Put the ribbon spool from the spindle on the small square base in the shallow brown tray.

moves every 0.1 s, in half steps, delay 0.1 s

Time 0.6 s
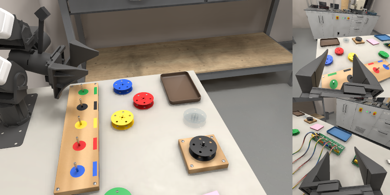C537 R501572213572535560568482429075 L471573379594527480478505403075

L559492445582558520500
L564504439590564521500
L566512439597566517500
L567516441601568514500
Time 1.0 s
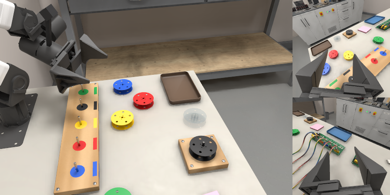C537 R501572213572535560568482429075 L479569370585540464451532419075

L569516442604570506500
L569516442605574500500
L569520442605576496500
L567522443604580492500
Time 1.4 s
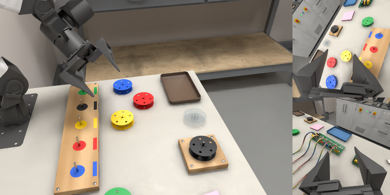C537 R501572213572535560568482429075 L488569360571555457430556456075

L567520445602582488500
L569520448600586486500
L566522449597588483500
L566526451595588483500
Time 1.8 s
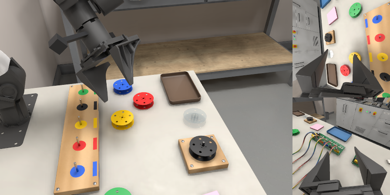C537 R501572213572535560568482429075 L498569350558570458427567511075

L566532455593590483500
L566534455591592481500
L568534456591594479500
L570536456589596476500
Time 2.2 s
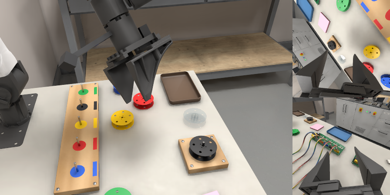C537 R501572213572535560568482429075 L507571341549580465447559560075

L570540456587598476500
L573544458586596474500
L577546461582594469500
L572546468574586470500
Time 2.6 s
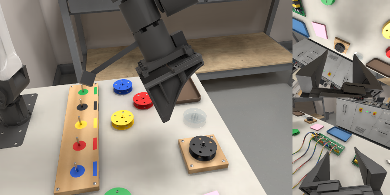C537 R501572213572535560568482429075 L518576332545586475489533594075

L565544477566576472500
L554540486553564474500
L541538497543550479500
L530532502532536484500
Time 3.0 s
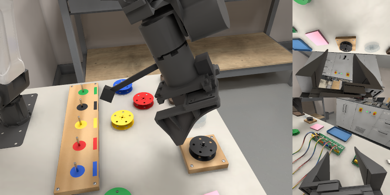C537 R501572213572535560568482429075 L522582329544588482519511598075

hold
hold
hold
hold
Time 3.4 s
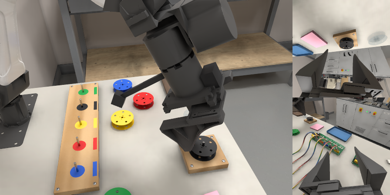C537 R501572213572535560568482429075 L523584330546587485530500595075

hold
L513514495
L522516501498498498500
L533520508494496497500
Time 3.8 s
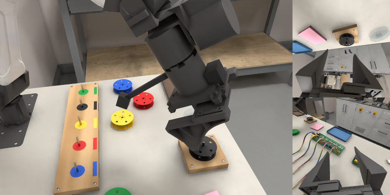C537 R501572213572535560568482429075 L524584330547587485533498594075

L538536517494496501500
L540552519
L536566522492496503500
L528574519494498503500
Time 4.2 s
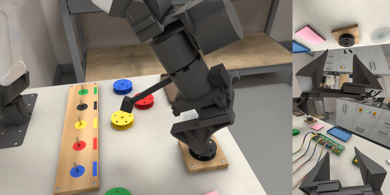C537 R501572213572535560568482429075 L527588332546588485531499595075

L521570511494500503500
L511566505
L504558502496502504500
L504546502
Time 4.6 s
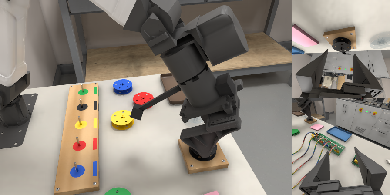C537 R501572213572535560568482429075 L529595334545588484530502595075

hold
hold
L504522502
L500522502498502502475
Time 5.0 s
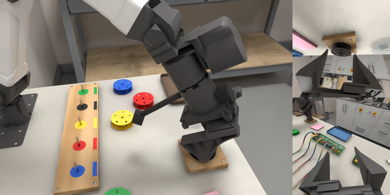C537 R501572213572535560568482429075 L530597334546587483530502595075

hold
hold
L497524508502500504494
hold
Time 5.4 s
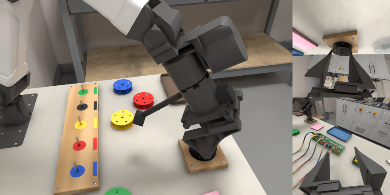C537 R501572213572535560568482429075 L530597333546587482530503595052

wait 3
L502486504500500498500
L506454501499502494500
L506434501
L508420501
L507408505499498494500
L506408515499494494500
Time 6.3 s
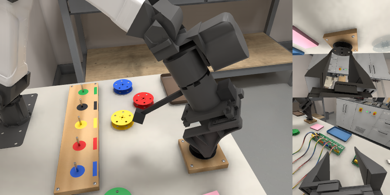C537 R501572213572535560568482429075 L530593333546587482530503595052

L495428544500486496500
L483450579502476500500
L478464620502464502500
L476470652502456500500
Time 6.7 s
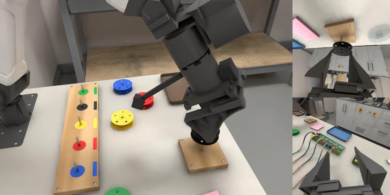C537 R501572213572535560568482429075 L531585338549586484526503597052

L471482674502450500500
L469488682502448500500
L471492680500450498500
L475498676500452498500
